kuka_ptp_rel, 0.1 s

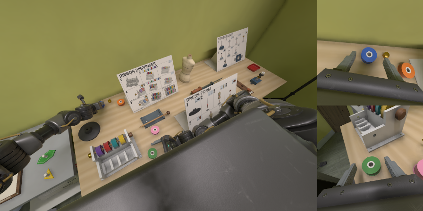R joints 34 47 -110 119 12 -16 -152, 255 -74 47, 19 82 -54, 97 -23 0, 78. L joints 59 24 -91 68 -12 -36 -83, 728 168 72, 74 -13 -66, -12 -99 5, 76. Torso joints 853. Base. Camera 115 -32 737, 51 -25 -83, -44 -90 0

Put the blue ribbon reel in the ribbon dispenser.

R: PTP_REL {A1 -0.03, A2 -0.05, A3 0.00, A4 0.00, A5 0.02, A6 -0.07, A7 -0.03}
L: PTP_REL {A1 -0.32, A2 -1.33, A3 -0.34, A4 -2.92, A5 0.64, A6 1.45, A7 -0.62}
